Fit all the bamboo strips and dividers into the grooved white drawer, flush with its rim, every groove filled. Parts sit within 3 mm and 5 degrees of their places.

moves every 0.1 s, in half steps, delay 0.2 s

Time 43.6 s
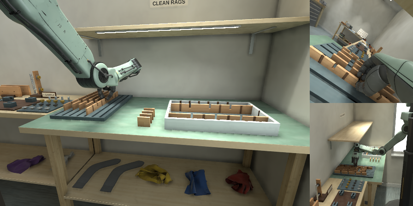C517 R423560485470595504406470513016t519539649i530574650m508574650r487548579e441518403

hold
hold
hold
Rt501503500i500498500m500497500
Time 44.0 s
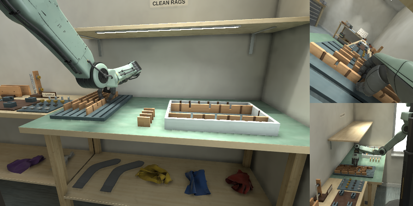C517 R423563485470595504406470513016t519539649i530574650m508574650r487548579e441518403

Rt501505500i500497500m500495500
Ri500496500
Rt500504500i500496500m500495500
Rt500504500i500496500m500495500
Rt500499500i500496500m501500500
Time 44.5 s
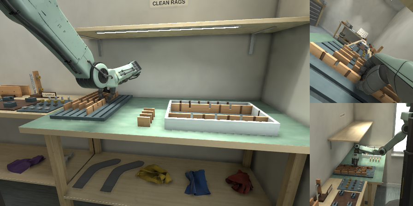C517 R423563485470595504406470513008t520543649i530570650m508569650r487548579e441518403

Rt500501499i500501500m500499499
Rt501508498i500498499m500496498r500501499
Rt501516495i499495498m499492497r500500497
R500500500t502519494i499492497m499491496r500500496
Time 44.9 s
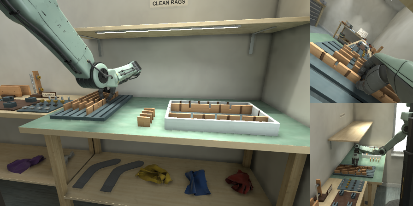C517 R423563485470595504406470513006t520543649i530568650m508568650r487548579e441518403

Rt502517494
Rm499491496r500500497
Rr500500497
Rr500500497
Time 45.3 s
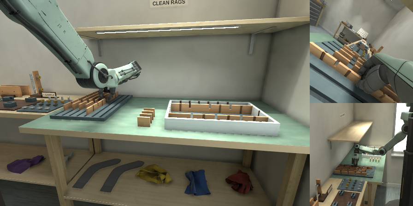C517 R423563485470595504406470513003t520545648i531567649m508567650r487548575e441518403

Rr500501497
Rr500497498
hold
hold
hold
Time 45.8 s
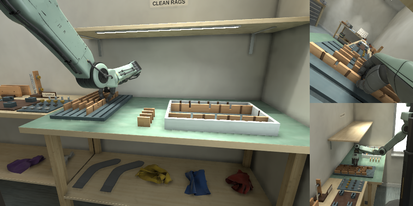C517 R423563485470595504406470513003t520545648i531567649m508567650r487548571e441518403

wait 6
R500494500
R500490500
R500482500
R500472500
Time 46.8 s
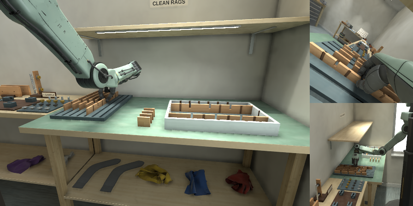C517 R423563485470595504406470513003t520545648i531567649m508567650r487545571e441518403

R500466500
R500462500
R500464500
R502464498
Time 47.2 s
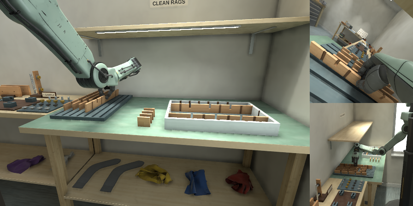C517 R423558485470595504406470513003t520545648i531567649m508567650r487545571e441518403

R516464493500504500500
R535466485500510500500
R563478474500520498500
R587490463500528498500
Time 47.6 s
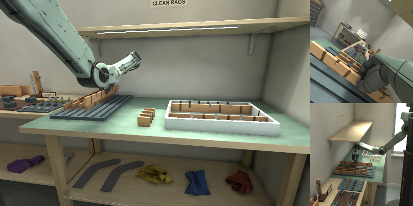C517 R424550485471595505406470515003t520545648i531567649m508567650r487545571e442518403

R602496458498532498500
R608498456498534498500
R610500456498534498500
R608502456498534498500
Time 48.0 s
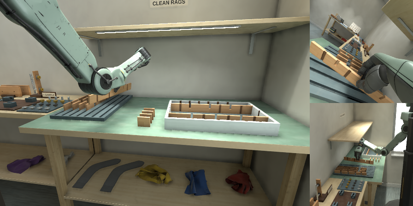C517 R442546478473596510410472533003t520545648i531567649m508567650r487545571e448523394

R608500456498534496500
R608500456498534496500
R608498456498534498500
R606500456496534498500
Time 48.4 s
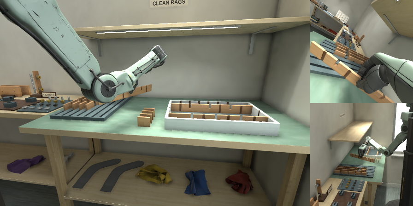C517 R467547468478596516422473556003t520545648i531567649m508567650r487545571e454527383

R608500458496534496500
R608500458496534496500
R608500458498534498500
R608498458498534498500
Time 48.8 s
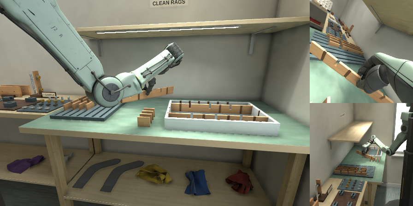C517 R491547458484597519439475575002t520545648i531567649m508567650r487545571e461527375

R608498458496534496500
R608500458496534496500
R606500458496534498500
R608498458496534498500
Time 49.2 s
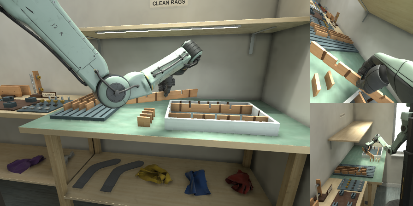C517 R515546448490597520461477589002t520545648i531567649m508567650r487545571e468526369

R608498458498534498500
R606498460498534498500
R600498462496532498500
R593498466496530498500
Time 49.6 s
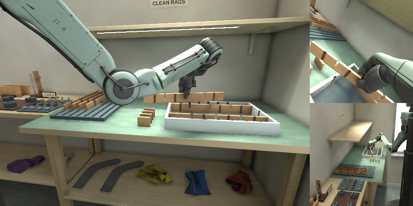C517 R540547438496598520485480597002t520545648i531567649m508567650r487545571e476522365

R579502471498526498500
R563504476498520498500
R545508486498514496500
R526512493498508498500
